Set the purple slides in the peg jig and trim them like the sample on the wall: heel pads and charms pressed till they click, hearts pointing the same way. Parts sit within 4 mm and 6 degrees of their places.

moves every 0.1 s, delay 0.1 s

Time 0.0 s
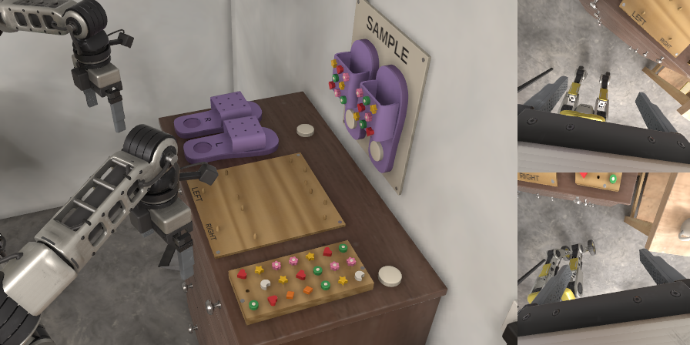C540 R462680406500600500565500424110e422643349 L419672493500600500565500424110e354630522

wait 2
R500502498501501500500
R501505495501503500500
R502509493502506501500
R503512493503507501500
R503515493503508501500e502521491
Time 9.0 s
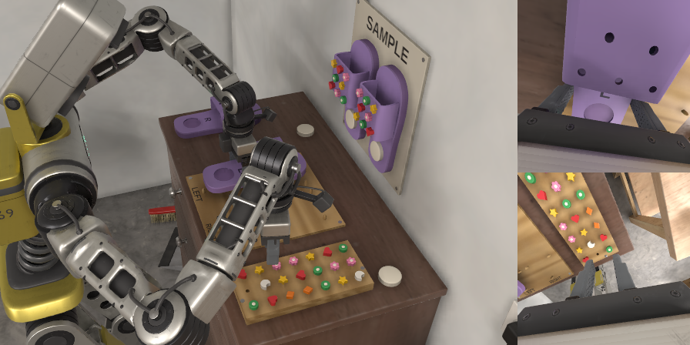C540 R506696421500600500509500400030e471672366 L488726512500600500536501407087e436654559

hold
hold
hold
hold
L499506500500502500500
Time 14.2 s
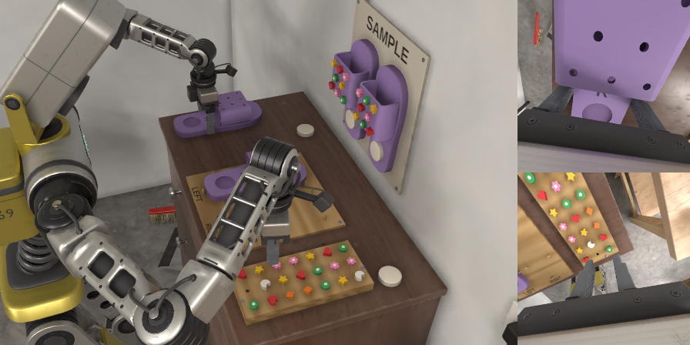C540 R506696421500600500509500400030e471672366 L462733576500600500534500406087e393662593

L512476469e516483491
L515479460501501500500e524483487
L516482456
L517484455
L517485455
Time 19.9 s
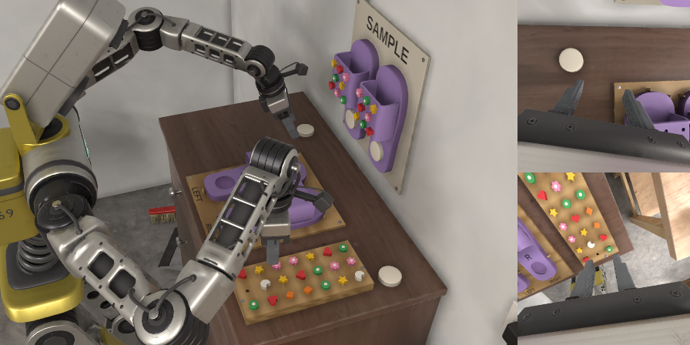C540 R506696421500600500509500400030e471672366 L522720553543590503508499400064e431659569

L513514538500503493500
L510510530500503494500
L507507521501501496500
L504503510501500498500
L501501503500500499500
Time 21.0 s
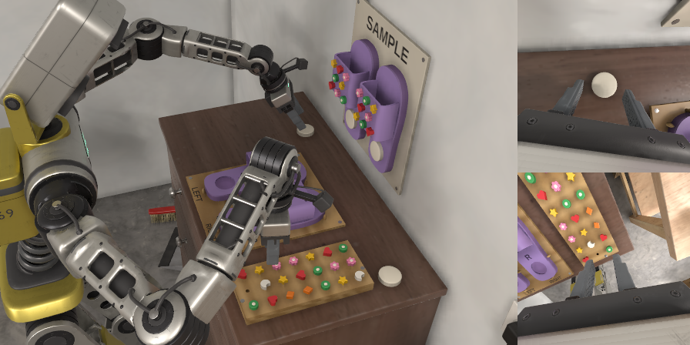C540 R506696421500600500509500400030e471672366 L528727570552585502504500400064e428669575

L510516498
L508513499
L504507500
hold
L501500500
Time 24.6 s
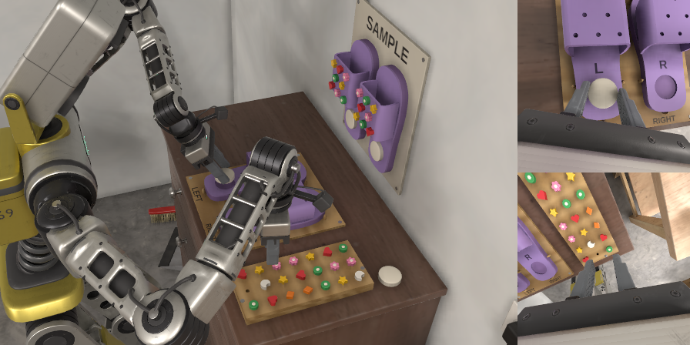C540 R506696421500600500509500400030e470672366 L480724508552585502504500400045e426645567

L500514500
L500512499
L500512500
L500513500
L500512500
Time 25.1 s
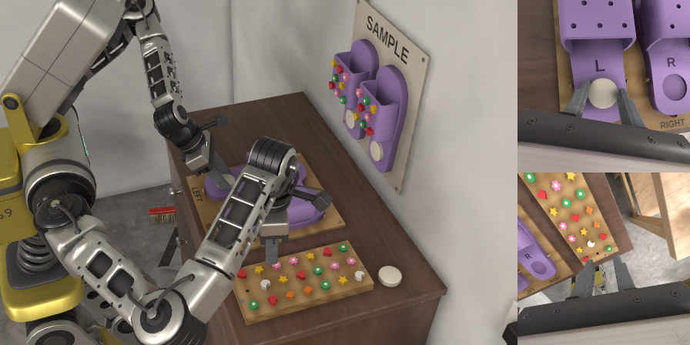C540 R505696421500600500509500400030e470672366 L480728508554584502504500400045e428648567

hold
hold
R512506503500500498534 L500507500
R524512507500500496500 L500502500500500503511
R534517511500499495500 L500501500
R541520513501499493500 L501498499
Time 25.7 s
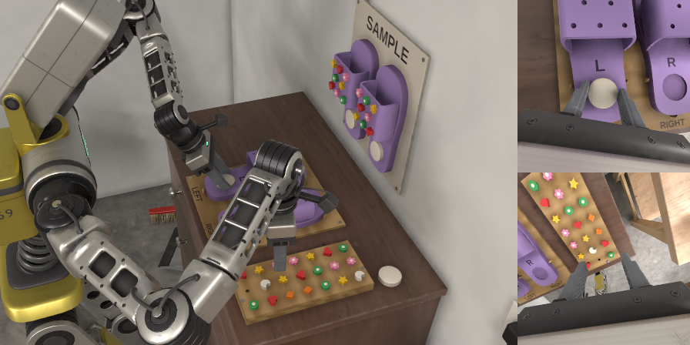C540 R511699422503600500509500400064e472673368 L480728508553585502504500400056e428648567

R546522514501499492500 L500490500
R548523515501499492500 L498480502
R548524516501498491500 L490476512500498504500
R548524515500498491500 L481476523499496507500
R548523515500499491500e514504523 L475479531499495510500e465488522
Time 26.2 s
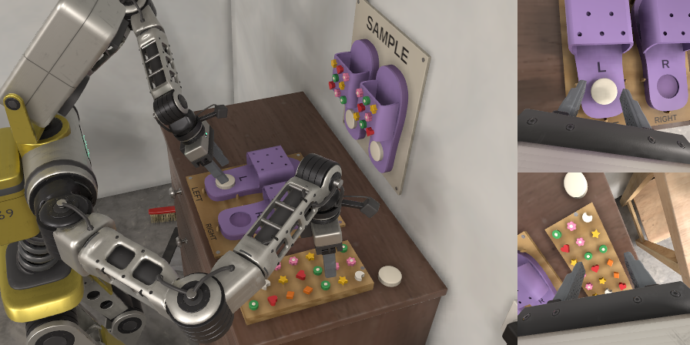C540 R535711430516599502511501401064e480676378 L478721510550587503505500400056e424644569

R548523516501499491500 L471483535499494512500e462492523
R546522515502499491500 L470484536499493512500e461498524
R543521513501499492500 L469485537499493512500e462503523
R534516510501499493500 L469485537498494512500e462506521
R523510508501499495500 L469485537498494512500e462508518
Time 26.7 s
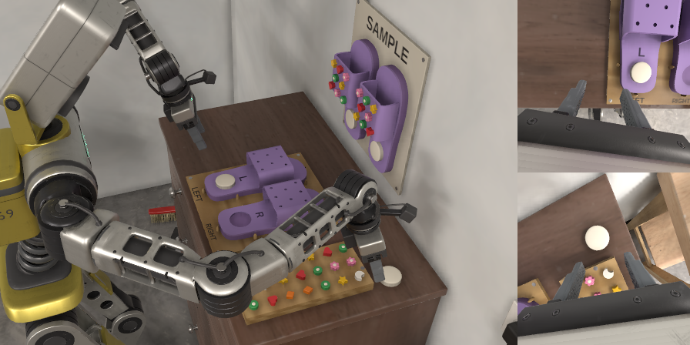C540 R561723438530595504513500401064e488680392 L462711529531595505517500401056e402642582

R512505504 L469485537498493512500e464510515
L469484536498493513500e466511513
R501500500500500499500 L471485534498494512500e470511510
L474487531498495510500
L479490524498496508500
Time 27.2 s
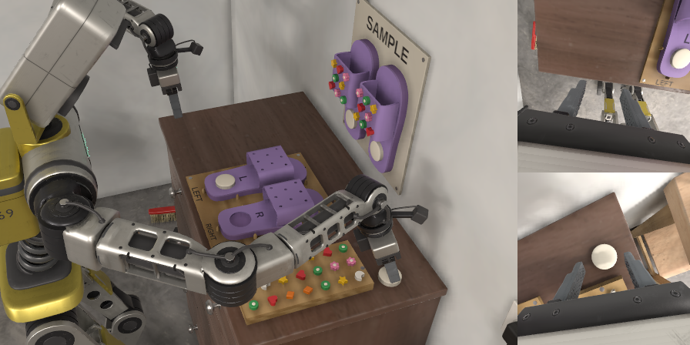C540 R567726441534594505514500401064e489681397 L445702548509600502528499404056e382647590

L486493517499497506500
L493496509500498504500
hold
hold
hold
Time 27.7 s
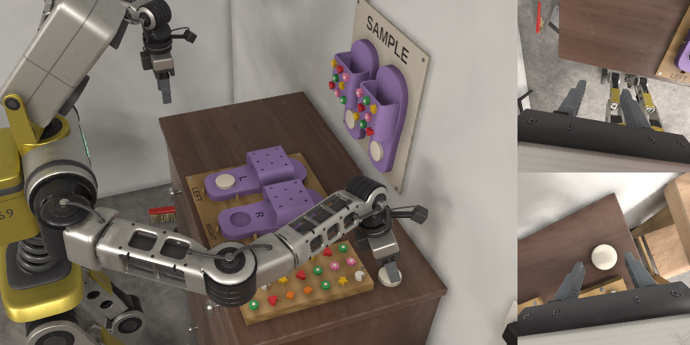C540 R567726441534594505514500401064e489681397 L439698556500600499532499405056e376651592

R503508501
R505515501
R506518501
R505515501
R503508501
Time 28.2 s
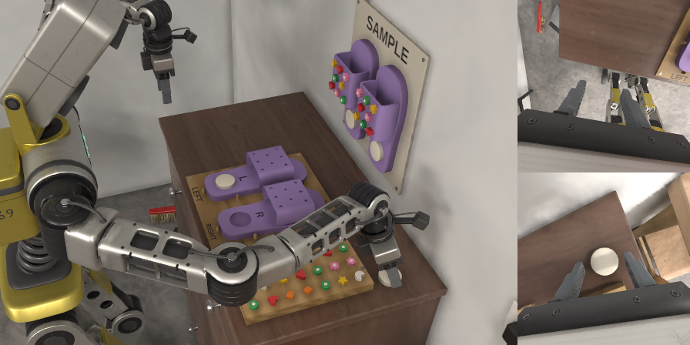C540 R569732441534594505514500401064e490683399 L439699556500600500533500405056e376651591

hold
hold
R500500500500500500460
R500500500500500500460
R500500500500500500460
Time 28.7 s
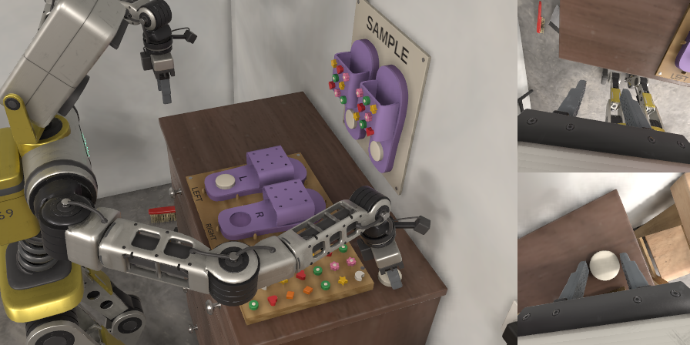C540 R570734441534594505514500401045e490684400 L439699556500600500532500405056e376651591

R500500500500500500490
R500498500500500500490
R499490500500500500490
R497480502
R487474506
R475473512
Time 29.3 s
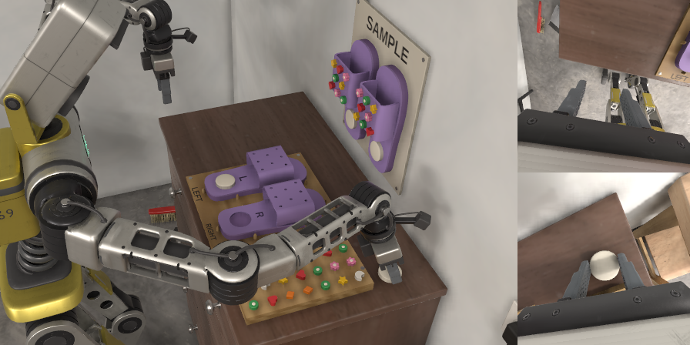C540 R569729441534594505514500401045e490682399 L439699556500600500532500405056e376651591

R464480516
R457487519
R455491521e495496487
R455492521e497494492
R455492521
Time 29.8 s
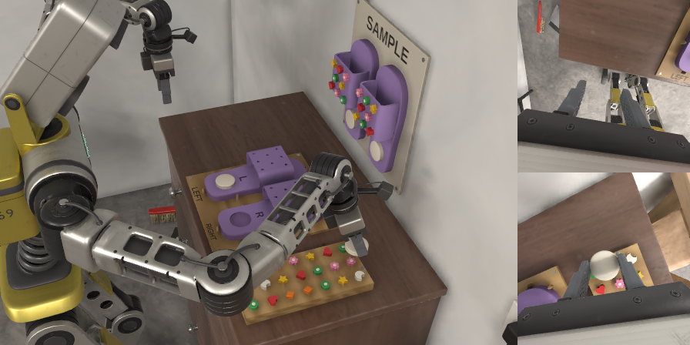C540 R549719450535594505514500401045e487679391 L439699556500600500532500405056e376651591

R454492521
R454492521
R454492522
R454494522
R455496522
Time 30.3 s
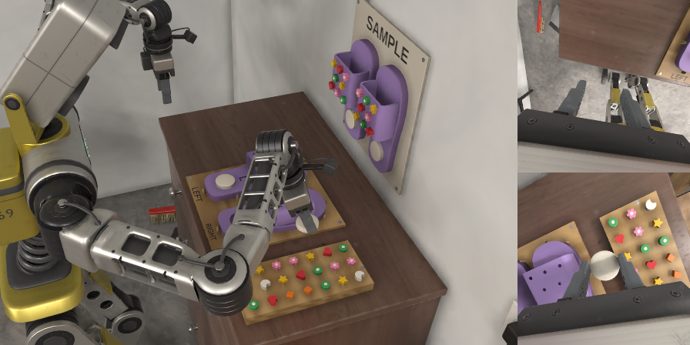C540 R524714462535594505514500401045e487678391 L439699556500600500533500405056e376651591

R455500522e506496517
R455505521
R459513519
R464520517
R473518513
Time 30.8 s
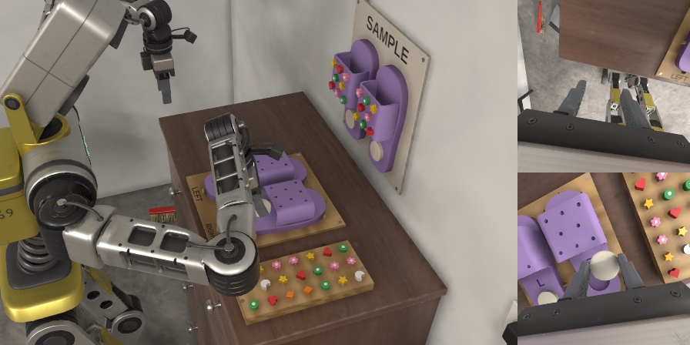C540 R499716473534594505514500401045e490677400 L439699556500600500532500405056e376651591

R482513508
R492507504
hold
R500500500
hold
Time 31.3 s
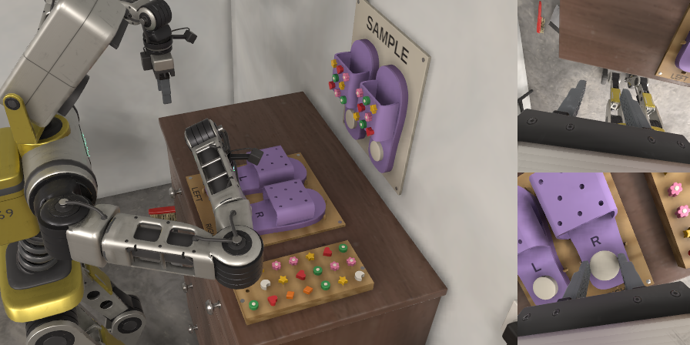C540 R491722477534594505514500401045e492680406 L439699556500600500532500405056e376651591

R500501500
R500508500
R499515500
R499515500
R500513500
R500512500
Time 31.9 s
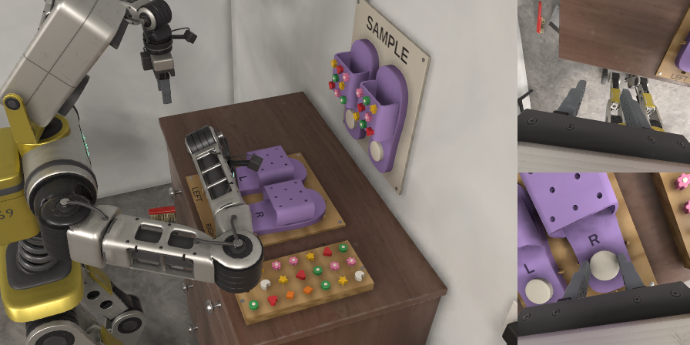C540 R490727477534594505514500401045e491683405 L439699556500600500532500405056e376651591

R500512500
R500513500
hold
hold
R501507500
R501502500499500502511
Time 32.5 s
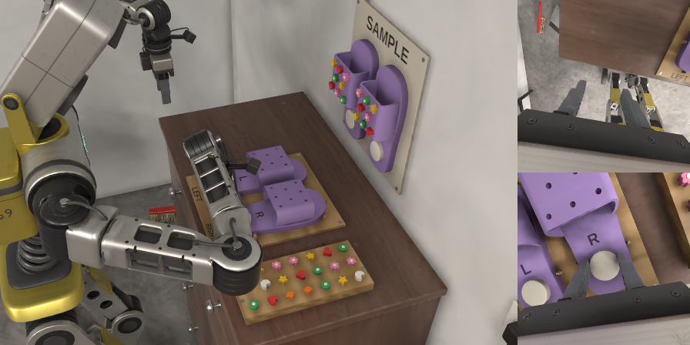C540 R490728477536593506514501401044e491684405 L438699556500600500532500405056e376651592

R501501500
hold
hold
R500497500
R501488500e501489499
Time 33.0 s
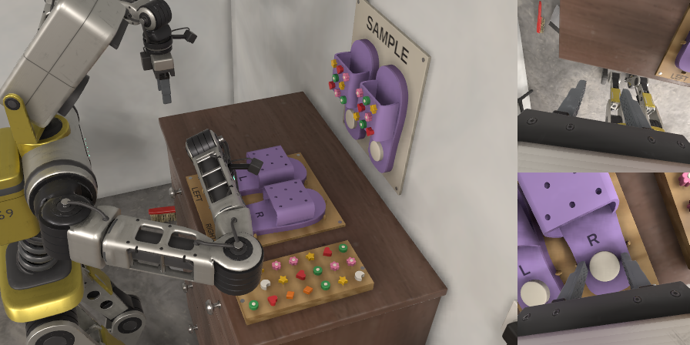C540 R490728477534594505514500401055e491684405 L439698556500600500533500405056e376651591

R504478498500500501471e500485499
R517475493499500503500
R533477487499500506500
R542483483499500508500
R546488481499499508500
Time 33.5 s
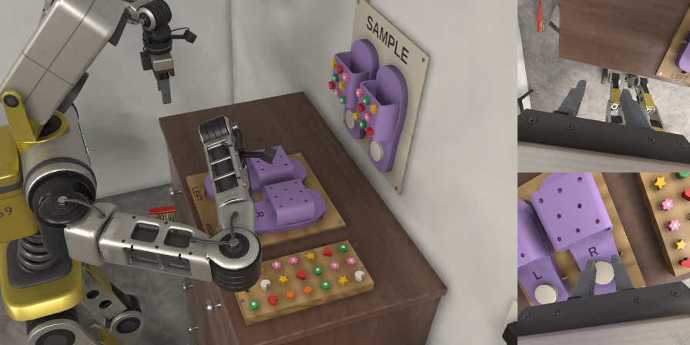C540 R498718474529596504514500401026e491678401 L439699556500600500532500405056e376650592

R547494480499499508500
R547499480499500509500
R547504481499500509500
R547509481499499508500
R545514482498499507500
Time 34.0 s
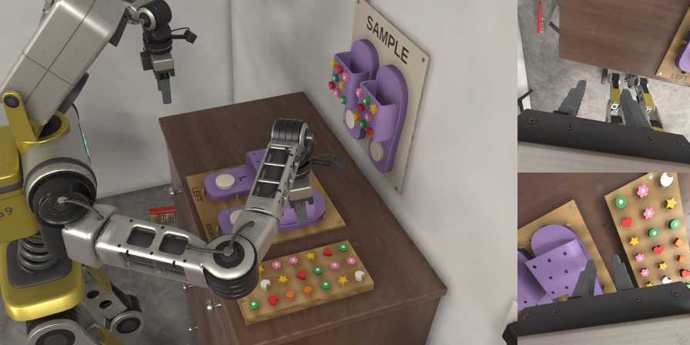C540 R524715463512599502515500401026e490677398 L439698556500600500533500405056e376650592

R541517484498499506500
R531515488499500505500
R521511491499500503500
R510505496
R503502499
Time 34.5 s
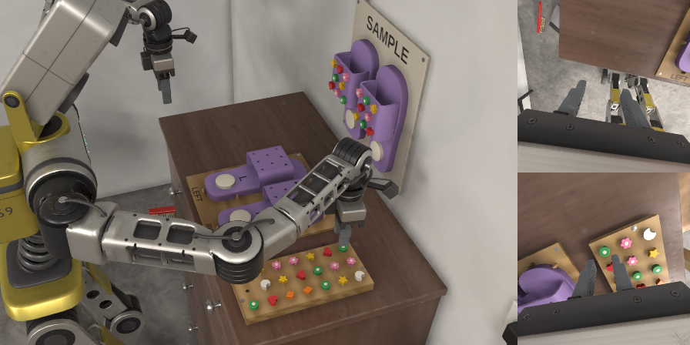C540 R544723456500600500516500401026e492678407 L439699556500600500533500405056e376650592

hold
R500500500
R500501501
R500508501
R500515501
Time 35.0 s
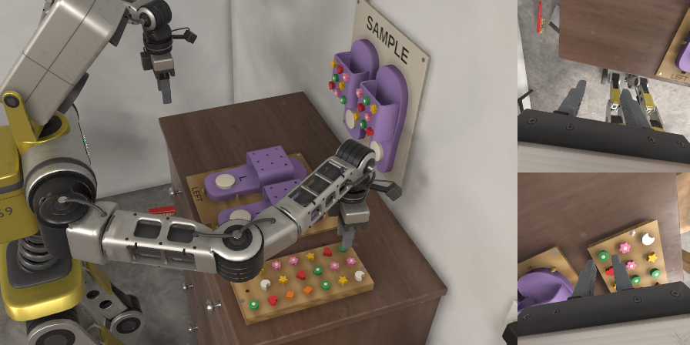C540 R545724455501600500516500401026e492679407 L439699556500600500532500405056e376650592

R500516500
R500513500
R500508500
hold
hold
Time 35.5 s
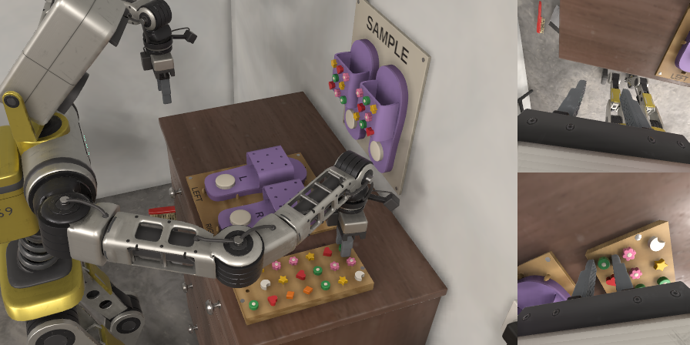C540 R545730456500600500516500401026e492682407 L439699556500600500532500405056e376650592

R500499500500500500473
hold
hold
hold
R500498500
R500489500
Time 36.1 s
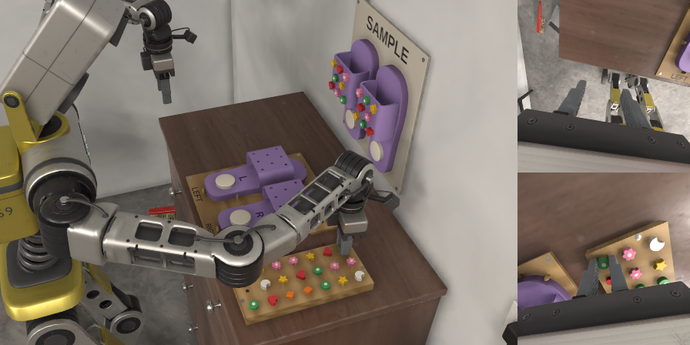C540 R545730456500600500516500401018e492682407 L439699556500600500532500405056e376650592

R499479502
R491474511
R481473522
R474477531
R470484537e502493513
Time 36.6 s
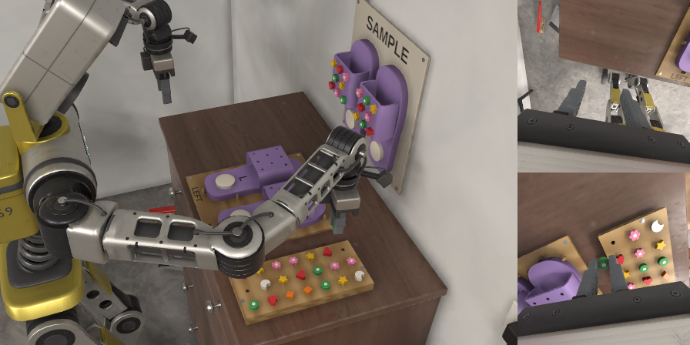C540 R539718462501600500516500401018e492678409 L439699556500600500533500405056e376650592

R468489539500500501500e501495516
R467491539e501496518
R468494539
R468496539e500494523
R467497540e499490524
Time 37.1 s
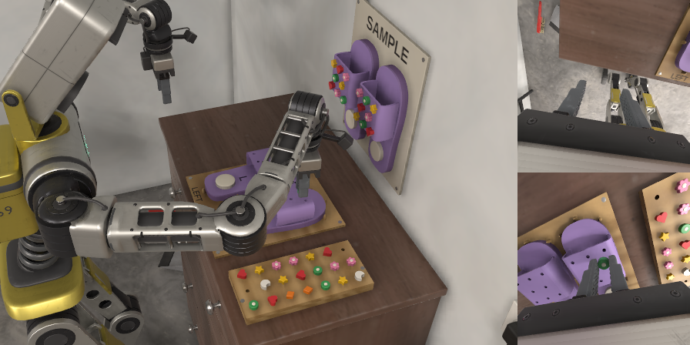C540 R521712484500600500516500401018e493675418 L439699556500600500533500405056e376649592

R467496539e498490526
R469496538e497495529
R472497535
R478497527
R485498518
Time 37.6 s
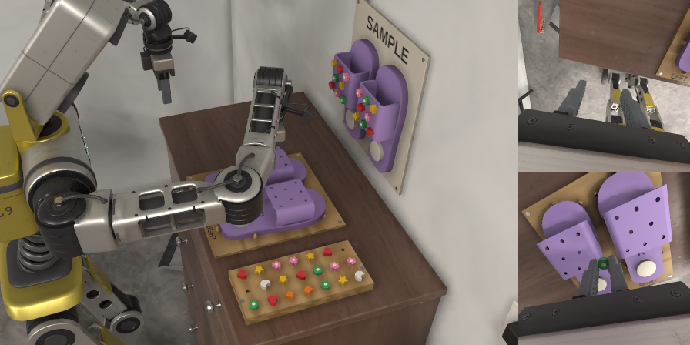C540 R504711504500600499516500401018e491671434 L439699556500600500532500405056e376650592

R492499509
hold
hold
hold
R501507500
R501514501
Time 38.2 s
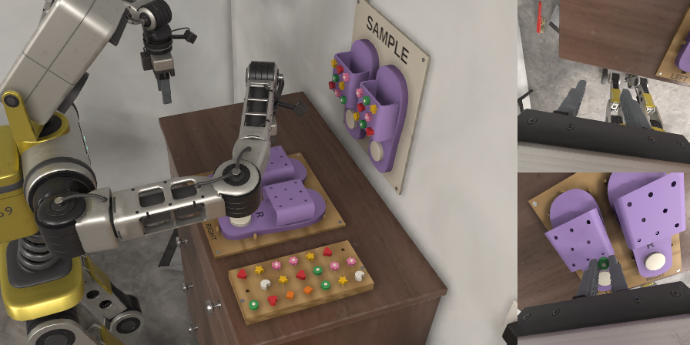C540 R501710507500600500516500401018e490671438 L439699556500600500532500405056e376650592

R501515501
R500512501
R500510500
R500510500
R500511500
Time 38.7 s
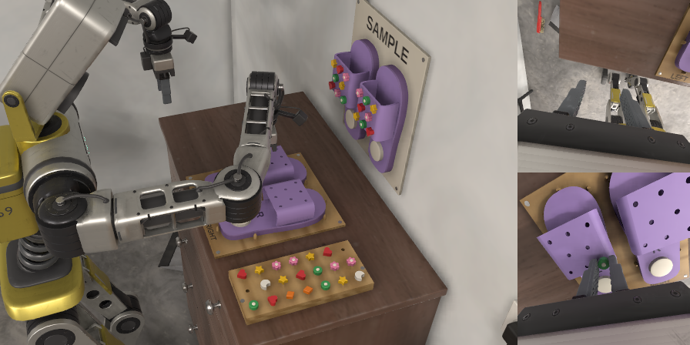C540 R501717508500600500516500401018e491675438 L439699556500600500533500405056e376650592

R500510500
R500510500
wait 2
L501500501
hold
R500505500
R500501500499500500510
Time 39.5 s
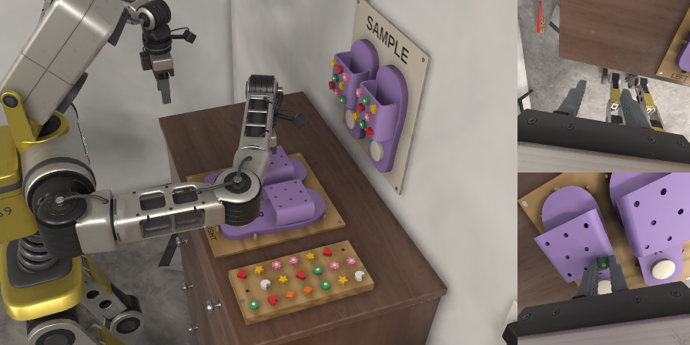C540 R501718508500600500516500401018e491676437 L438698556500600500532500405056e376650592

R500500500500500500504
R500498500
R500489499
R502482497500501500504
R510484485500503500500e502489486
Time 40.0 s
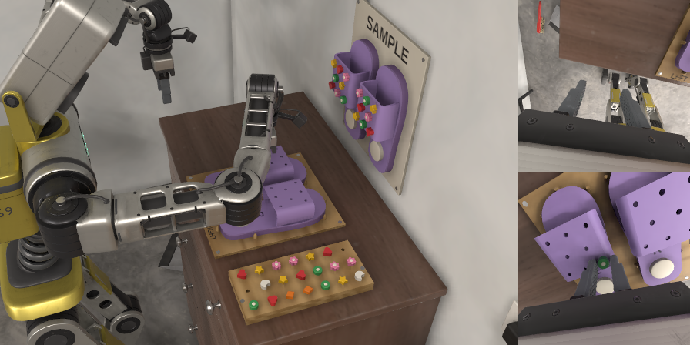C540 R501716507500600500516500401022e491675437 L439698556500600500533500405056e376650592

R519491470500505500500
R524498462500506500500
R525503460500507500500
R525505459500507500500
R525505459500507500500
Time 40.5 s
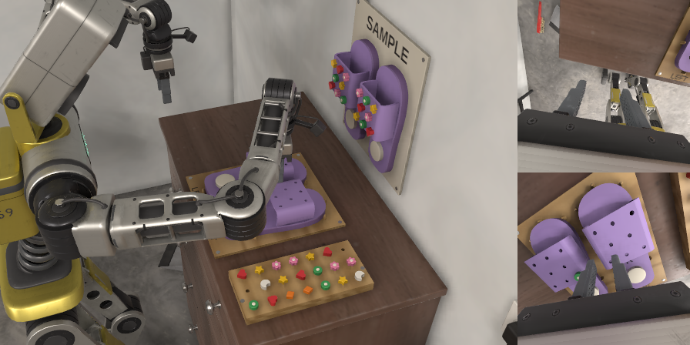C540 R511712492500600500506500400026e493673424 L439698556500600500532500405056e376650592

R525506459499508500500
R525506460499508500500e497501472
R525508460500507500500e497501474
R525512461500507500500e496504476
R523515463500506500500e496505480
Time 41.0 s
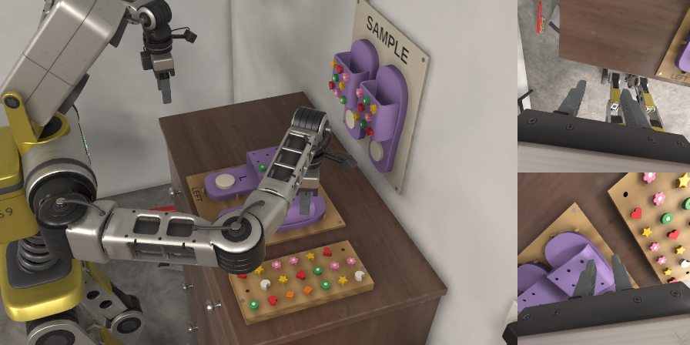C540 R526716469500600500492500400026e492675407 L439698556500600500532500405056e376650592

R521516467500506500500
R516513475500505500500
R510509483500503500500
R505504492
hold
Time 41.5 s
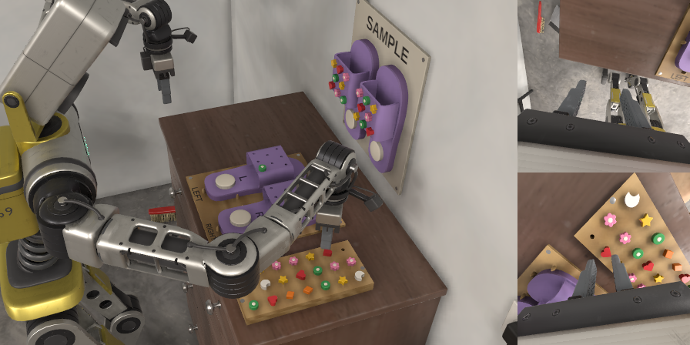C540 R536723454500600500482500402026e490678399 L439698556500600500532500405056e376650592

R500500500
hold
R500501500
R500507500
R500514500
R500516500
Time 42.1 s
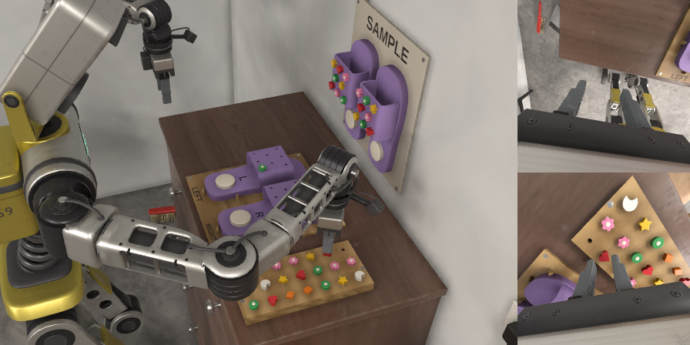C540 R536726453500600500482500402026e490679398 L439698556500600500533500405056e376650592

R500513500
R499507500
hold
hold
R501500500500500500474
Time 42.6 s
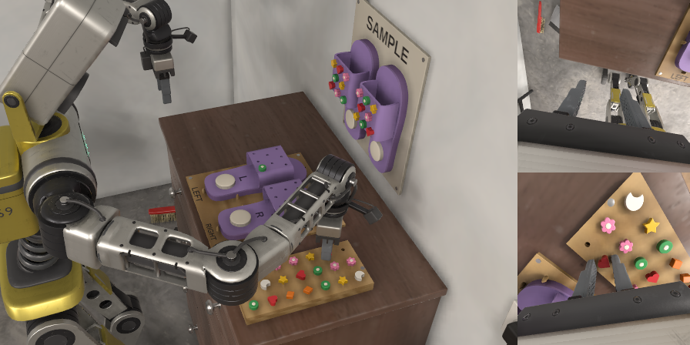C540 R536730453500600500482500402026e490681398 L439698556500600500532500405056e376650592

hold
R500500501
hold
R500498500
R500489500
